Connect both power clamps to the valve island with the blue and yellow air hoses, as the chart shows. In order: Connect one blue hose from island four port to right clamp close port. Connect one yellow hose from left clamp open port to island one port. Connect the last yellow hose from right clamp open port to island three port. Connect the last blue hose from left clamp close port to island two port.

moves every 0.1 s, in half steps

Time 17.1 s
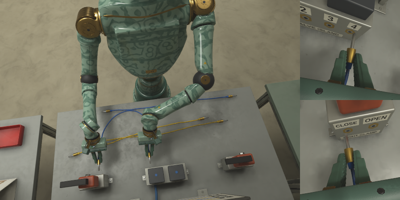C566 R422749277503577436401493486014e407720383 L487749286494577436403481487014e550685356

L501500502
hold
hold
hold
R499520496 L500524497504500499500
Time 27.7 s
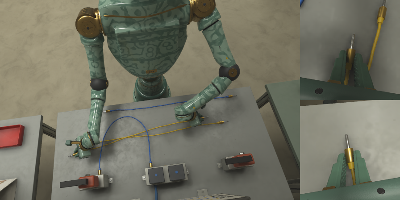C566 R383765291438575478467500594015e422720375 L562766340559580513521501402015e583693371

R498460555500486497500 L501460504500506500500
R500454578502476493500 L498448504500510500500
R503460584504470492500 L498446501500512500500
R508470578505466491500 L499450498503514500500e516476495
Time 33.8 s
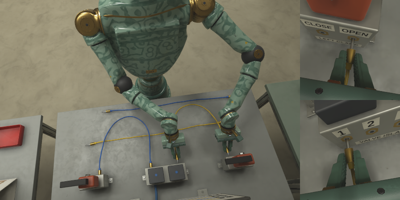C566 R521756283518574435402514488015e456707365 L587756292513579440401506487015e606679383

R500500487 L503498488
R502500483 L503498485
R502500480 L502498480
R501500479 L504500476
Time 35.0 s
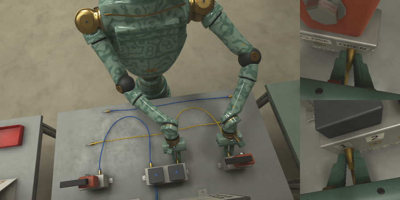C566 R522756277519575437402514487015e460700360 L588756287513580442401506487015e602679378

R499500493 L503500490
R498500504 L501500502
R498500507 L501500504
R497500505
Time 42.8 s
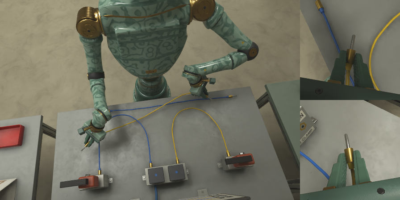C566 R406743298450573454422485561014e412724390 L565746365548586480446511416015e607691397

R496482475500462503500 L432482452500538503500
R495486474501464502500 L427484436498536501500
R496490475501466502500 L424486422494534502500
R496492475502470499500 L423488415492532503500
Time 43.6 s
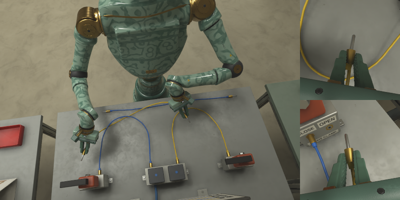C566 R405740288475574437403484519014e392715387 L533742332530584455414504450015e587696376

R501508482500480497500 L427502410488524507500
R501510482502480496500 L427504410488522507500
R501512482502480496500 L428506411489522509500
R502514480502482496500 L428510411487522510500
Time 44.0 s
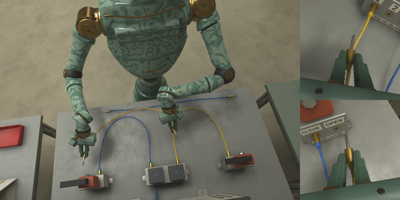C566 R405742283487575435401486505014e386712386 L518744313518582445407497464015e575694367

R504516479502482496500 L428514411487522510500
R507520479502482496500 L431518415490524510500
R506524478500484497500 L438520421492522509500
R507526477500486497500 L451522434493518508500
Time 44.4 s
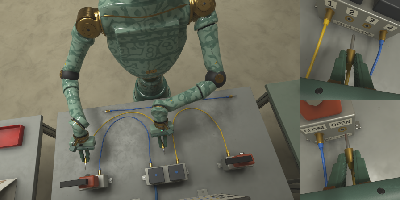C566 R406747278497576435401489492014e384709382 L503748294504578438403489480015e564691361

R506520478502490499500 L470520455495512507500
R505516486 L489516473495508504500
R502508493500498500500 L500508487
hold
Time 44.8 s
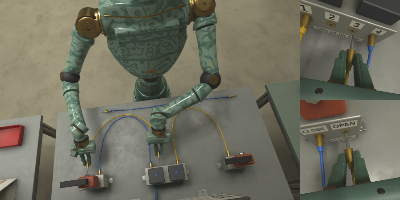C566 R407751274500577436401489487014e386708379 L499752287498577436402486487015e559691360

hold
hold
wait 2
L500502500
hold
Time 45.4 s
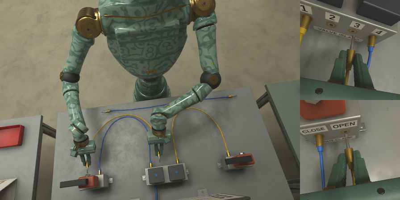C566 R407751275500576436401489487014e385708379 L499752287498576436402486487015e559691360

hold
hold
hold
R503514498e513508500 L500514497503500500500
R504526492 L501528492
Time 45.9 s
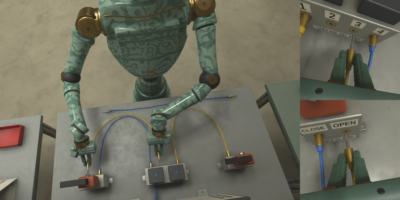C566 R407753274501577436401489487014e386709379 L499754286498577437402486487015e558691360

R501524489 L500524487
R503512488 L502512486
R503504488 L502504486
R503500488 L503500485
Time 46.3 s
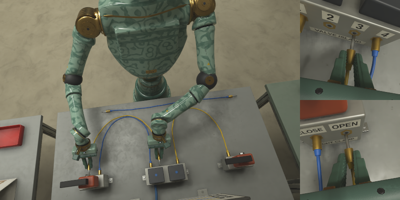C566 R408756271500576436401489487014e389709377 L499757283498577437402486487015e555691360

R502498486 L503498485
R502498486 L503498488
R504498492499500498500 L501498492
hold
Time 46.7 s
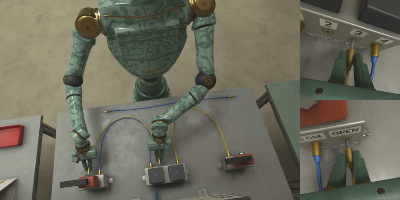C566 R408755269500576435401490487014e390709374 L499757281498577436402486487015e553690359

hold
hold
hold
R503498495 L502500496
R503498488 L504500489
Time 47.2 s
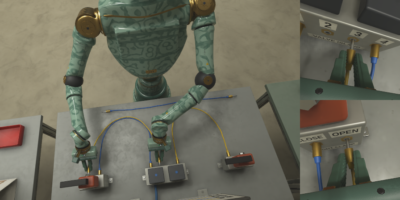C566 R408755268500576435401490488014e391709374 L499757280498577437402486487015e553690359

R503498485 L503500485
R504500482 L505500481
R506500478 L506500478
R505500481 L505500481
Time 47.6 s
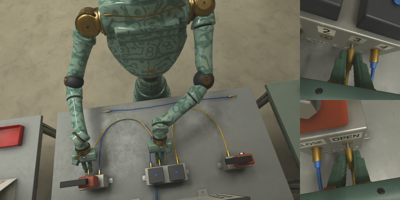C566 R408755266500577436401489487014e392708372 L499757278497578437402486487015e551689358

R504498476 L506500478
R505500471 L508500471
R507500467 L507500467
R505500468 L508500465
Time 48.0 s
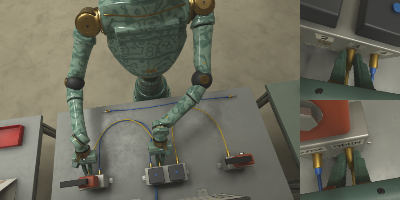C566 R408755263500577436401490487014e394707369 L500757275497578438402486487015e549689358

R506500478
hold
hold
R504500492 L505500491
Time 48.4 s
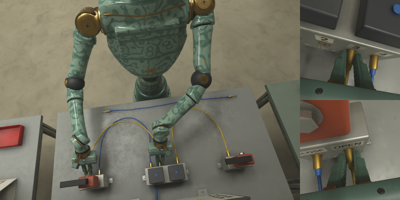C566 R408755263500577436401489487014e394707368 L500757275497578438402486487015e548688357

R501500502 L503500500
R501500504 L504500502
R502500503
hold
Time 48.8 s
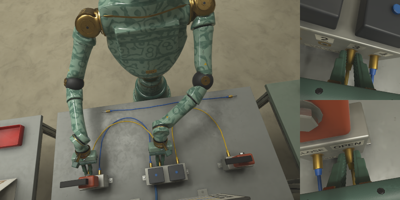C566 R408755263500576435401490487014e393707369 L500757275497577437402485487015e550689358

hold
R502500503500500500516 L504500502499500498516
hold
hold
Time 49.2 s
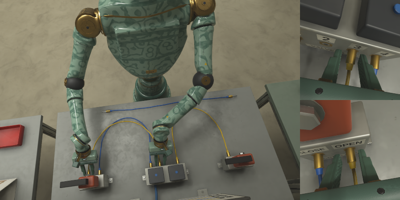C566 R409755264500576435401490488030e393708370 L500757275497577436402486487031e550689358

L500500500
R498492507 L501492507
R496478521503500500500e488506517 L504478522500498500500
R492464542507506499500 L516462543501494502500
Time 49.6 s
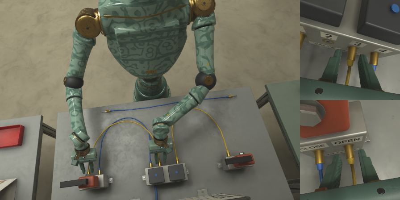C566 R408753267500577436401490488030e392708372 L501754278498577437402486486031e553689358

R484454564513514497500 L533452565503486500500e570496509
R480454574518520496500 L551454575502480499500e574498516
R481464576519524495500 L564466575502474499500e570506524
R484474574518526494505 L575480573504470499500e563512529
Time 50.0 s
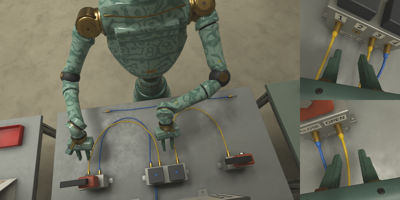C566 R404744283494584446400494502030e386709379 L513745294508578438405487471031e569689362

R490480571518528494500 L581490571504466499500e557514531
R493484569517530492508 L583496570503464498507
R497488568514530492500 L585500570505464496500
R501492570511532494506 L587502569505464496506
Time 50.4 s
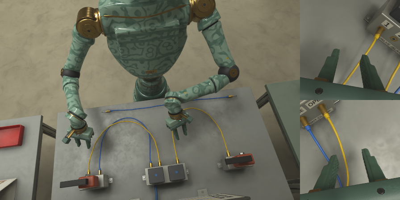C566 R403741297489589457403499523049e384710385 L531744309524579444416489447044e581693369

R506494569509532495500e512518531 L589504568503464498500
R509496567506532495506e520522535 L589506568503464498506
R512498567502534496500e524524537 L589508568506462498500
R516500566500534497506 L587510569506462498506
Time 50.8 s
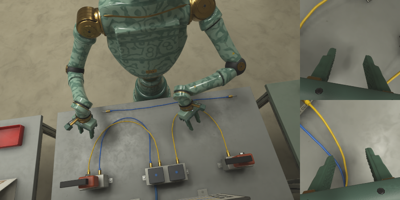C566 R406740312482591462411501546061e387715394 L550745324539580455433491427056e592695379

R518502565500534500500 L588510571503462498500
R519504564497534502500 L588510571503464498504
R522506561495534504500 L588512571505464496500
R524508560497534505500 L585512570506464498500
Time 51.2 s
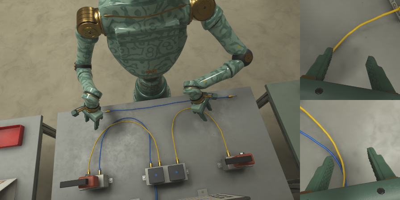C566 R410741325472590465425502566060e395720403 L568747339550581468454494411060e602694391

R523510558495534507500 L585512570506464498500
R526512559496532508500 L585512570503462498500
R528512559495532509500 L582512573503462498500
R528516559495532509500 L584512574506464498500
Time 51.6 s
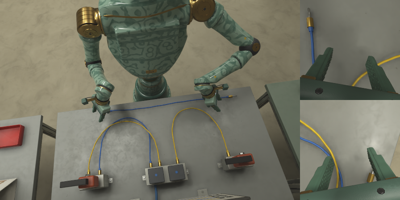C566 R416744338459586470443502582060e407725413 L587750354557581485479497402060e611689402

R530520558497532510500 L582512573506466498500
R530526555497532510500 L580512572503466498500
R529534553497530510500 L574512569503466498500
R523536546499524508500 L561512559504472499500
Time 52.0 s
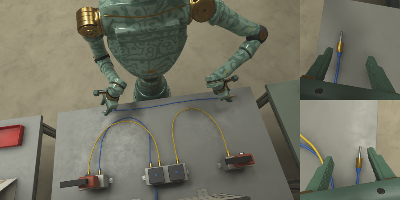C566 R422750350448582479463501593060e418726422 L603752369560580502504499400060e618681413

R515532532501516504500 L539512540503482500500
R507522515500508500500 L522508521502490499500
R502510506 L509502508
hold
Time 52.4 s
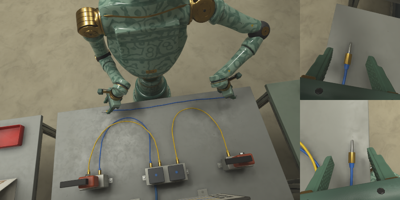C566 R424754353446582481468501595060e420726425 L608754374560580507511500401060e619678416

L498500501
hold
hold
hold
L499498498
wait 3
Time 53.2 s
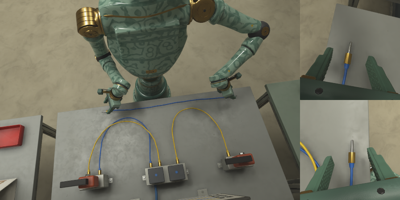C566 R424754353446582481468501595060e420726425 L607754373560580507511500401060e619678416

R497518500501500502475 L500518500500498500472
R498534497 L500536500
R498540497 L500542500
R500540500 L502538499
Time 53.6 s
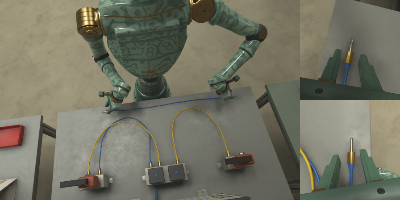C566 R423761352445582482468500595035e417726424 L608761373560579508512501401032e618682415

R501532502 L500530500498500501500
R500522500 L498522501
R498514501 L498514501
R500510500 L500510500
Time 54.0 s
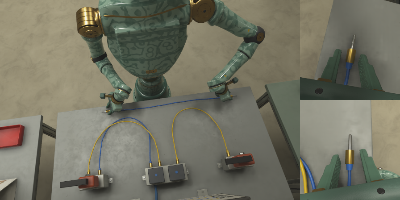C566 R423766353445582482468500595035e414725423 L608766373560580507512500401032e616684415

R501508502 L500508500e499500493
R500508500 L500508500
hold
hold
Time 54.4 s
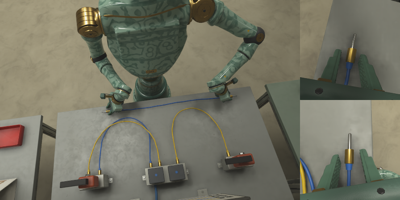C566 R423767353445582481468500595035e413725423 L607767373560580507512500401032e616684414

R500504500502500499465 L500502500500500500468
hold
hold
hold
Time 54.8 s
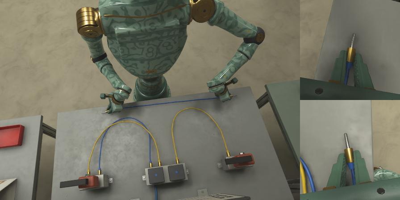C566 R423767353446582482468500595014e414726423 L607767374560580507512500401014e616684414

hold
hold
R501490494500498500500 L503490490500504500500
R505474486500494500500 L502474480500508500500
R518454471497484500500 L504456463500518500500
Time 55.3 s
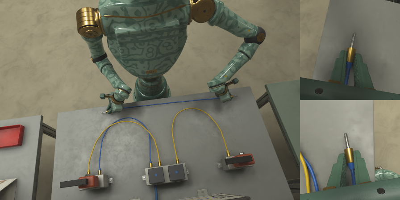C566 R424764351446582481466500594014e414726422 L608764371560580505509500400014e617683414

R532442460497476500500 L503446449502528499500
R543444454497470500500 L502450440502534499500
R547452450496468498500e501504453 L502458440500536500500
R553460451496466498500 L498466443500538500500
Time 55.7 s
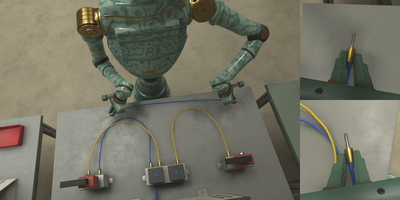C566 R433753341452582468447502585014e417727415 L608754359560580492485501401014e619679413

R557464453496466498500 L496470442502538499500
R561468452496466498500 L497474444502538499500
R566472451496466498500 L495478445500538500500
R570474450495466497500 L494480447500538500500
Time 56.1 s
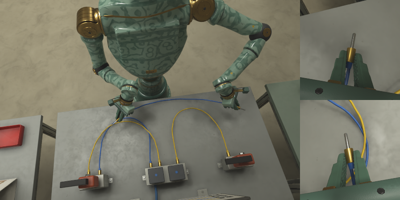C566 R446745331462581455427505569014e419727403 L607748347556580476457503410014e619676411

R573478450496466495500 L494482447502538499500
R576482451498466497500 L492484445502538499500
R580484450498464497500 L490486445500538497500
R582488449496464495500 L491488446500538497500
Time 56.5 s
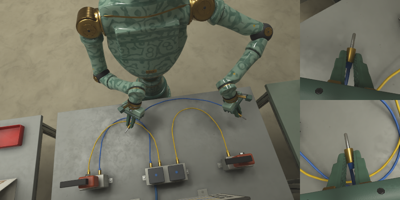C566 R462741320477580445412507548014e422725389 L606745335548579462434505425014e620675410

R585492449496466495500 L489490447500538497500
R587496449496466495500 L489494447500538497500
R590500450496466495500 L488496446500538497500
R589506448496466495500 L488500446500538497500
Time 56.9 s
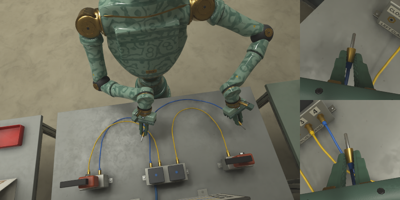C566 R481740309493579439404510524014e425719374 L604743323537579451416507447014e619675407

R591510447496466495500 L488502443498538497500
R589516445498466494500 L487508441498538497500
R585524443498466494500 L489514440500536497500
R572532443498470494500 L492522441500532497500
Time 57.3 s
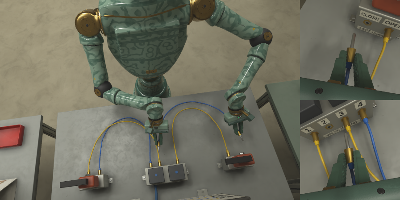C566 R501744296510578438401512500014e431711361 L601745310524578442404509473014e617676402

R556534448498476497500 L494524447499526498500
R533528464498484497500 L498522461499518498500
R514518479 L499518476
R503510490 L498510491500502500500
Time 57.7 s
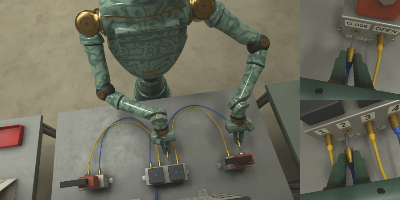C566 R509750288518577439402513487014e435706356 L601750301517577439402510486014e614679396

R500502497
hold
R501498502500498500500
L500500500
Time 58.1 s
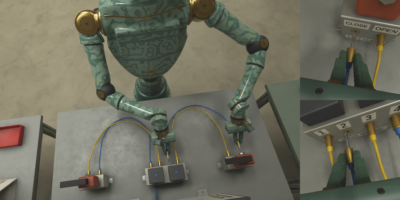C566 R509751287519577439402514487014e435706355 L601751300517577439401510486014e614679396

hold
R498500501
hold
R498500501 L498500501
R499512498506500501500 L499512498501502502500
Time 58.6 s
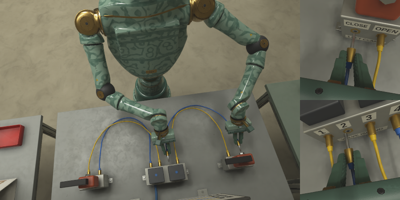C566 R509751287519577439402514487014e435706355 L601751300516577439401510486014e614679396

R499528493514500502500 L499528493506500501500
R503528488513500500500 L500528487506500501500
R503516488 L499516483
R500506487 L500506484
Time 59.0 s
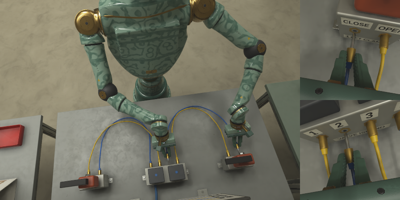C566 R509756285519581445402514488014e439704354 L601756297516579441401510487014e611681392

R502500486 L502500486
R502498486 L502498486
R501498489 L502498486
R501500492 L501498492
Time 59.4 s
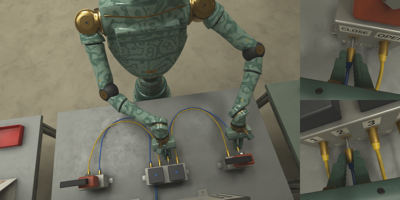C566 R510756282519581445402514488014e440702353 L601756294516579441401510487014e609682390

hold
hold
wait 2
R501498494 L501500494
R500498487 L501500489
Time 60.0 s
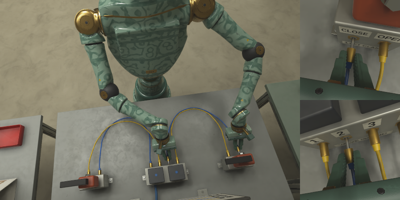C566 R510756281519581445402514488014e441701353 L601756294516579441401510487014e609682389

R499500483 L502498483
R501500479 L502500480
R501500476 L503500478
R501500479 L503500478
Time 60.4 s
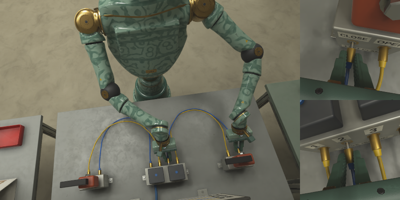C566 R510756279519582446402514488014e443700351 L601756292516580442401510487014e607682387

R500502474 L505498473
R501502469 L504498469
R503502465 L506500465
R503502468 L506500465
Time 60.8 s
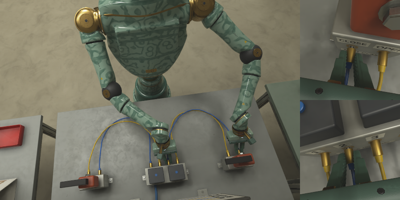C566 R510756276519582446402514488014e446697350 L602756289515580442401510487014e605682384

R500502477 L503498475
hold
hold
R498502491 L503500490
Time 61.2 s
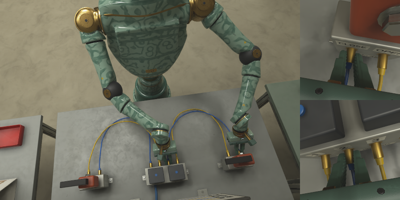C566 R511756276519582446402514488014e446697350 L602756289515580443401510487014e605682384

R497502500 L500500500
R497502502 L500500503
hold
hold
